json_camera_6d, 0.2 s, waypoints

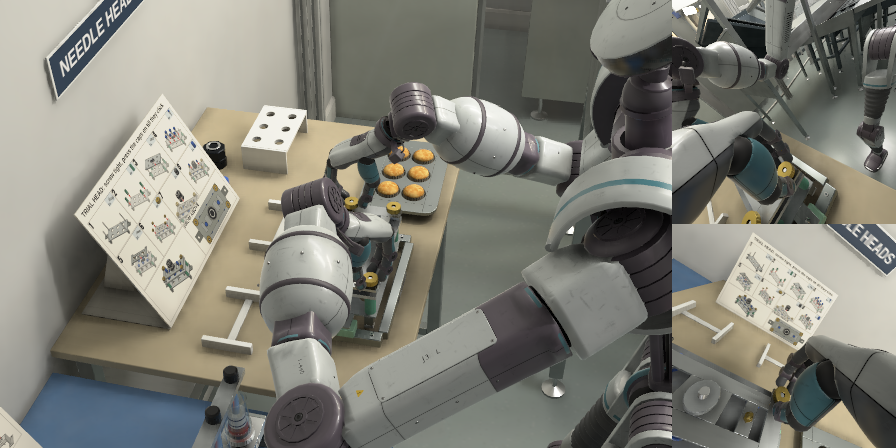R 33 -53 1959, 2 76 65, -94 -20 27, 23, tips 22 36 153, 34 80 155, 9 78 154. L 61 96 1781, 2 77 64, -69 47 -55, 22, tips 21 -36 154, 34 -79 155, 9 -79 155. Base. Camera 1349, -3 -77 -64
{"right": {"position": [0.033, -0.053, 1.959], "rotation": [-0.332, 0.616, -0.714, -0.943, -0.198, 0.267], "gripper": 0.023, "thumb": [0.022, 0.036, 0.153], "index": [0.034, 0.080, 0.155], "middle": [0.009, 0.078, 0.154]}, "left": {"position": [0.061, 0.096, 1.781], "rotation": [0.720, 0.432, -0.543, -0.694, 0.471, -0.545], "gripper": 0.022, "thumb": [0.021, -0.036, 0.154], "index": [0.034, -0.079, 0.155], "middle": [0.009, -0.079, 0.155]}, "base": [0.000, 0.000, 0.000]}

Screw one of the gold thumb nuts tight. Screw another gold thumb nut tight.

{"right": {"position": [0.033, -0.055, 1.959], "rotation": [0.002, 0.646, -0.763, -1.000, 0.016, 0.011], "gripper": 0.023, "thumb": [0.021, 0.036, 0.153], "index": [0.034, 0.081, 0.155], "middle": [0.009, 0.079, 0.154]}, "left": {"position": [0.062, 0.095, 1.780], "rotation": [0.907, 0.255, -0.336, -0.421, 0.585, -0.693], "gripper": 0.023, "thumb": [0.022, -0.035, 0.154], "index": [0.034, -0.080, 0.155], "middle": [0.009, -0.079, 0.155]}, "base": [0.000, 0.000, 0.000]}
